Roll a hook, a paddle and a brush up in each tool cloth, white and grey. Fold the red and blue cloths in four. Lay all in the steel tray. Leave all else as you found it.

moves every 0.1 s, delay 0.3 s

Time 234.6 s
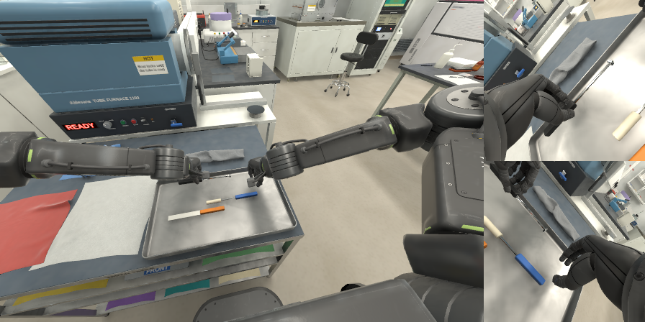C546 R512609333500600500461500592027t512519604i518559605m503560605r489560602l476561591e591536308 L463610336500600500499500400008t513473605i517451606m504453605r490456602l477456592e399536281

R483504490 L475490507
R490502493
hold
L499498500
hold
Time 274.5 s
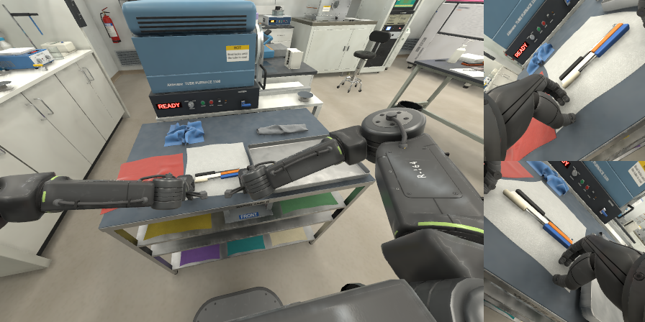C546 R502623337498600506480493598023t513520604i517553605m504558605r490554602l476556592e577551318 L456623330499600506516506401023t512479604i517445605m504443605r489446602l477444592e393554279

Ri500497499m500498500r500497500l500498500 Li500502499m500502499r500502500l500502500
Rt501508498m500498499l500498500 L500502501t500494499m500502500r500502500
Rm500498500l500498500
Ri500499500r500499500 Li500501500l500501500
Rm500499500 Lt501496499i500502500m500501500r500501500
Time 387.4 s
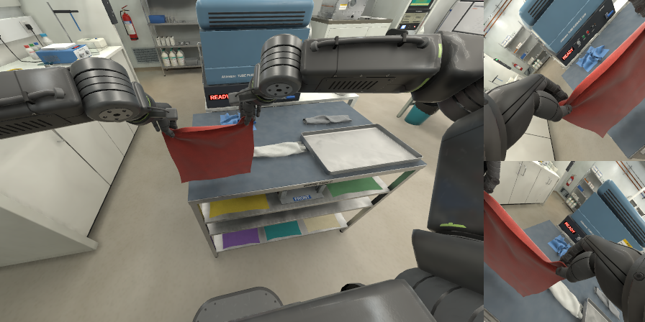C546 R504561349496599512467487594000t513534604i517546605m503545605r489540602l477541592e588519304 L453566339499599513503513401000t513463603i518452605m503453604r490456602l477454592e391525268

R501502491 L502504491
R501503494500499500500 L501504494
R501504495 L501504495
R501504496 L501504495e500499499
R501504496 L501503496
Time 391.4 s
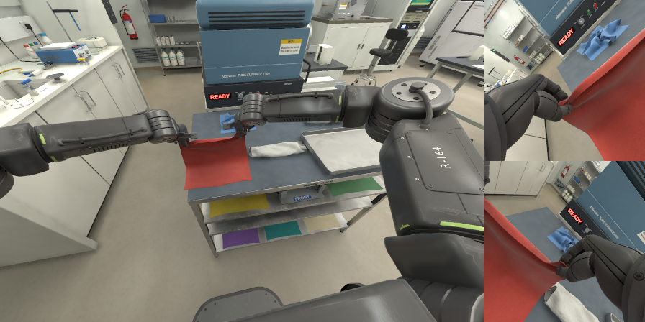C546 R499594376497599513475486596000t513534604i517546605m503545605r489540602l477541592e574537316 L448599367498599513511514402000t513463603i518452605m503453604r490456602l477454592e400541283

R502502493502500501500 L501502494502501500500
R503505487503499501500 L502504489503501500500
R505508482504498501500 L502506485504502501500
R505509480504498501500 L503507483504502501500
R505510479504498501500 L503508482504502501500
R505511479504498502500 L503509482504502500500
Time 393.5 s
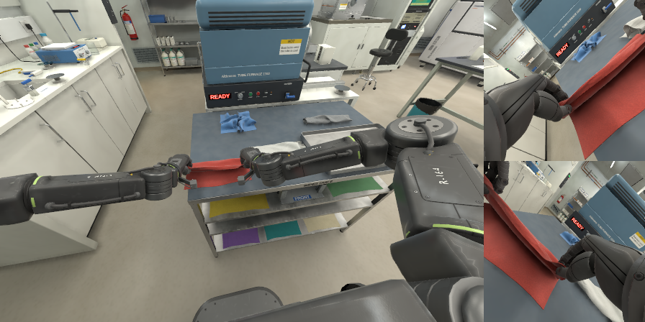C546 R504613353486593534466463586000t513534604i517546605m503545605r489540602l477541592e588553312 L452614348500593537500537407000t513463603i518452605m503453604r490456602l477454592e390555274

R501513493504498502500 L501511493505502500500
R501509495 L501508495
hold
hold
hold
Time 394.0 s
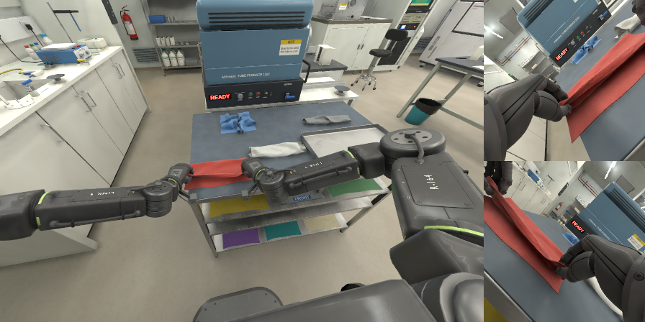C546 R504619350483590540464457583000t513534604i517546605m503545605r489540602l477541592e590559311 L452619344501590543497543410000t513463602i518452605m503453604r490456602l477454592e388561272

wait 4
R501500500
hold
hold
hold
R500499499498501499500 L500499499497499500500
R500499499495503498500t500502499i500498499m500500499r500502500l500502500 L500499498494497500500t500497499i500504499m500499500r500498500l500498500
R500499498492504497500t500497500i500502500m500504500r500507500l500507500 L500499498491496500500t500504501i499500500m500497501r500495500l500495500
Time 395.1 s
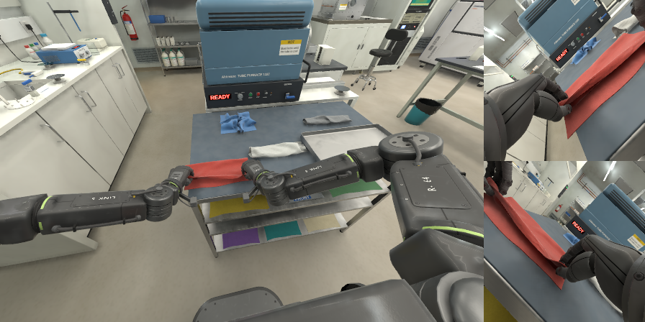C546 R504621349482589541464455582000t513534604i517546605m503545605r489540602l477541592e590561310 L452621344502589545496545411000t513463602i518452605m503453604r490456602l477454592e388563271

R500499498491504496500m500503500r500507500l500508500 L500500498490496500500t499509502i500497500m500496501r500493500l499493500
R500500498490504496500t499491500i500508500m500508500r500509500l500510500 L501499498490496500500t499512502i500494501m500494501r500492500l499492500
R500500498490504496500t499496500i500504500m500503500l500506500 L501499497489496500500t499507501i500497500m500498500r500496500l500496500e506488509
R500499498490504496500t500493500i500507500m500507500r500508500l500508500e490487506 L501499497489496500500t500507500i500494500m500495500r500494500l500494500
R500499497490504496500t500497500i500503500m500503500r500505500l500504500 L501499497489496500500t500502500i500499500m500498500r500498500l500498500
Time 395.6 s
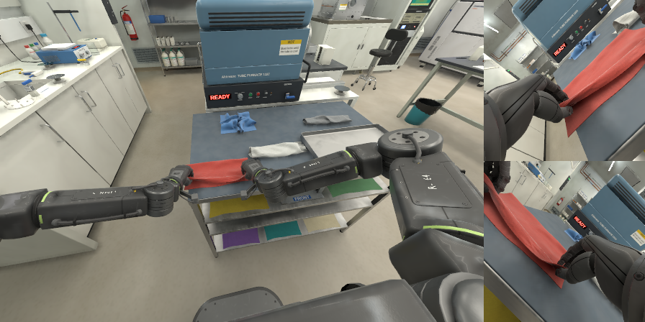C546 R504621349486593535466463586004t513531604i517548605m503548605r490546602l477548592e589559311 L452621343500593537499537407006t513469604i517450605m503450605r490451602l477449592e389561273

R500499496491504496500t500495500i500505500m500505500r500506500l500506500 L502499495490496500500t500504500i500496500m500496500r500495500l500496500
R501499494491504497500i500503500m500502500l500503500 L502499494491496500500r500497500
R501499493492503498500t500497500i500503500m500503500r500503500l500503500 L502499492492497500500t500503500i500497500m500497500r500497500l500497500
R501499493493503498500t500497500i500502500r500503500l500502500 L502499492493497499500i500498500r500498500l500498500
R501500493493503498500r500502500 L502500492493497499500t500502500i500498500m500498500l500498500
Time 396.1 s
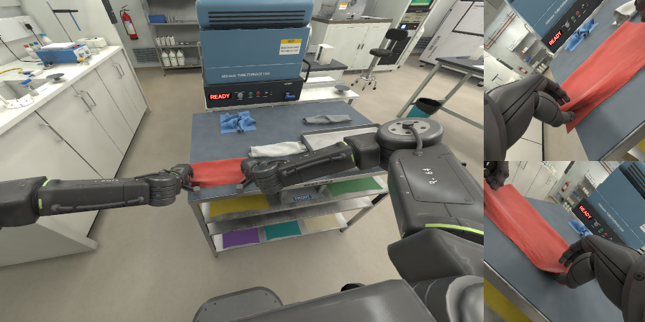C546 R505621348492597524469475591019t513524604i517555605m503555605r489555602l476557592e586554313 L453620342499597525504525403019t512476604i518445605m503445605r489445602l477443592e391556275

R501499493493503498500i500502500m500502500r500502500l500502500 L502500492493497499500t500502500i500498500m500498500r500498500l500498500
R501499493493503498500 L502500492492497500500
R501499493493503498500t500499500 L502500492493497500500
R501499492494503498500 L502499490494497500500
R502499490 L502499489495497499500t500501500l500499500
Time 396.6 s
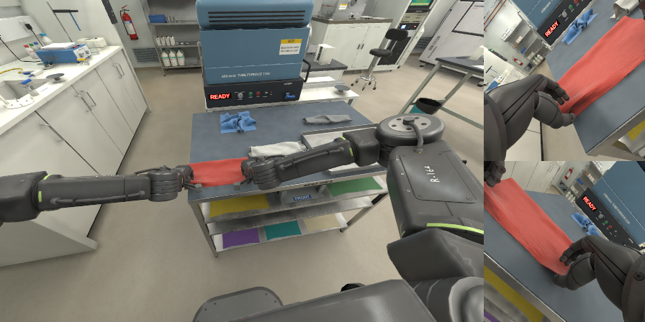C546 R505621345496599514472486595027t512520604i517559605m503559605r489560602l476561592e584552314 L453621339499599514509514401027t512480604i518441605m503441605r489440602l477439592e392554277

R502499489497502499500 L502499488
R502500489497502499500t500499500r500501500l500501500 L502499487497498500500i500499500m500499500e499496500
R502500489 L502499487498498500500e499495500
R502499489498502499500i500501500m500501500 L502499486497498500500t501501500r500499500e500495501
R502499489498502499500 L503499487e500499500
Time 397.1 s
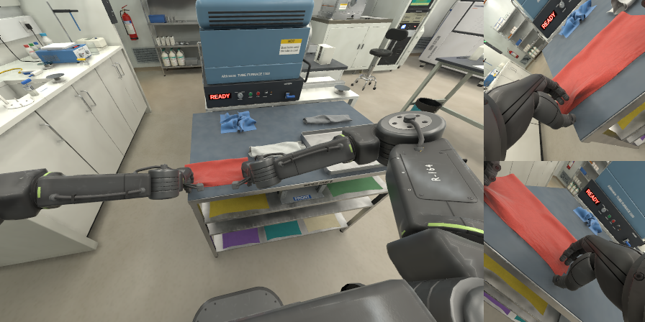C546 R506621342498600507475493597028t512519604i517560605m503560605r489560602l476562592e584551314 L454621335499600507512507401028t512481604i518440605m503440605r489440602l477438592e392553277

R502498489497502499500t501497500i500503500m500503500r500503500l500503500 L502498487497498500500t500503500i500497500m500497500r500497500l500497500e499499500
R502491490e499499499 L502491488497499500500t500503500e499496499
R502483492497501499500t500497500i500503500m500503500r500503500l501503500e503488498 L502483490t500503500r500498500e497491498
R502476493497500499500t500496500i500503500m500503500r500503500l501503500e503484498 L502477492497500499500t500504500i500497500m500497500r500497500l500497500e499485497
R501475494497500500500e502482498 L502475493497500499500t500503500e499479497
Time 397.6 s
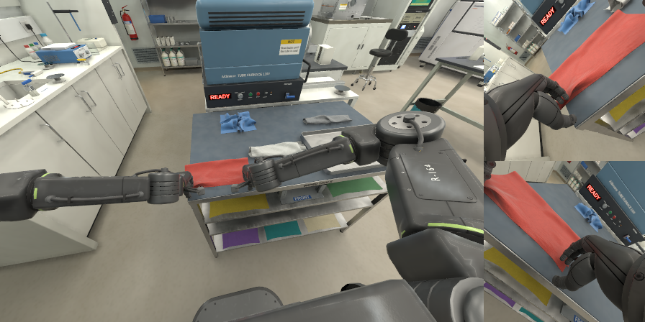C546 R506621338499600504478496597032t513517604i517562605m503562605r489563602l476564592e584551314 L455621330499600504514504401032t513483604i518438605m503438605r489438602l477436592e392553277

R500480495 L501480495
R500488497
hold
hold
hold
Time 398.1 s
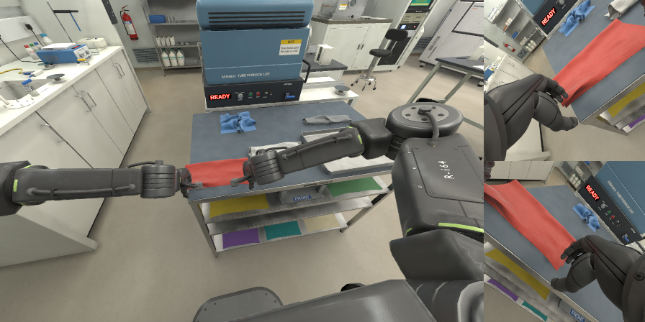C546 R507614336500600501478499598039t513513604i517565605m503565605r489566602l477567592e585547313 L455614328500600501515501401040t512487604i518435605m503434605r489434602l477433592e391547276

hold
B503502500
B512509499
B525519499
R497501501499500499500 B537529498
B544534498
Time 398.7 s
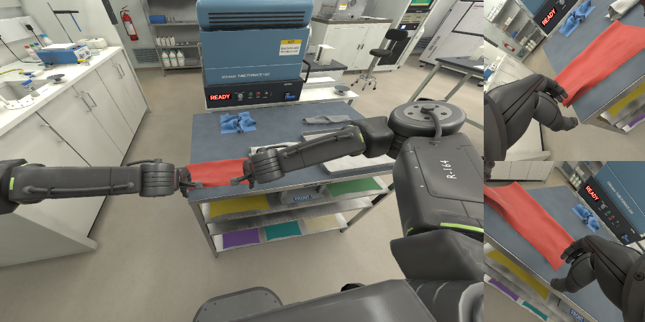C546 R507613336499600500478500598040t513513604i517565605m503565605r489566602l477567592e585546313 L455612327500600500515500401040t512487604i518434605m503434605r489434602l477433592e391546276

B546535498
R501499499 B542532498
B534526498
R503498497 B521517498
hold
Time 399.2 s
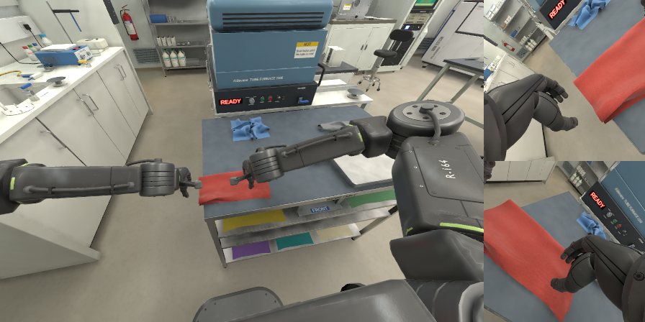C546 R507613335500600499478501598040t513513604i517565605m503565605r489566602l477567592e588546311 L456613327500600500515500401040t512487604i518434605m503434605r489434602l477433592e394546273

hold
hold
hold
hold
hold
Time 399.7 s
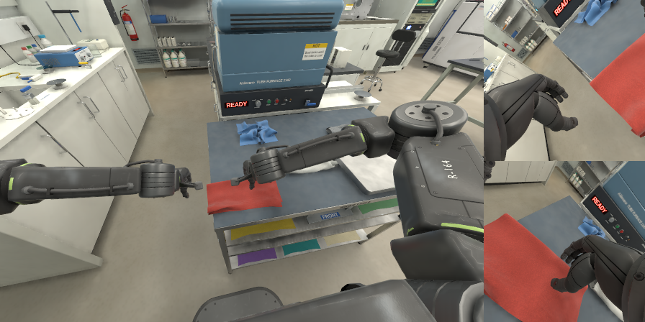C546 R507612335500600500478500598040t513513604i517565605m503565605r489566602l477567592e585546313 L456612327500600500515500401040t512487604i518434605m503434605r489434602l477433592e391546276

hold
hold
hold
hold
R494499497499493498500 L493498495
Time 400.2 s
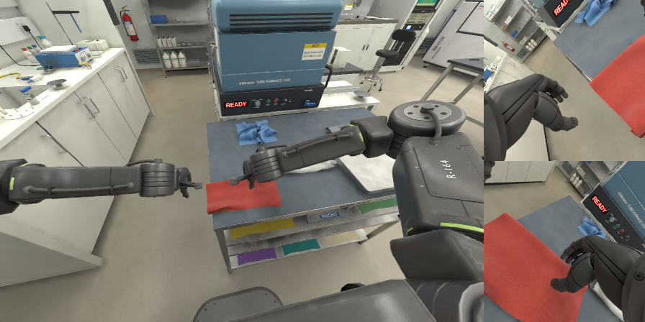C546 R507613336500600500478500598040t513513604i517565605m503565605r489566602l477567592e585546313 L455613327500600500515500401040t512487604i518434605m503434605r489434602l477433592e391546276

R488499495498486496500i500501500m500501500l500501500 L486496490500501500500
R482499493497480495500 L480495486500502500500
R480499493496477494500r500501500 L478494485
R479499493496476494500 L477494485500502500500
R479499493496476494500t500499500 L477494484500502500500
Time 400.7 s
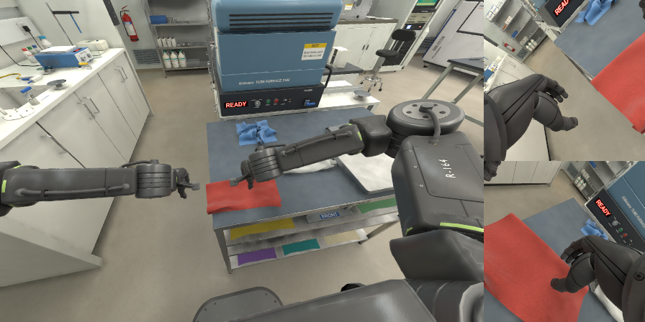C546 R505613335502600498471502596040t513513604i517566605m503566605r489566602l477568592e584545313 L453612326500600500515500401040t512487604i518434605m503434605r489434602l477433592e390546274

R480499493496476494500e483489505 L477494484500502500500
R479499492496476494500i500501500m500501500l500501500 L477494484500502500500e482498469
R480499492496476494500 L477494484500502500500e484498469
R479499492496476494500r500501500 L477494484500502500500
R480500492496476494500 L477494485500502500500
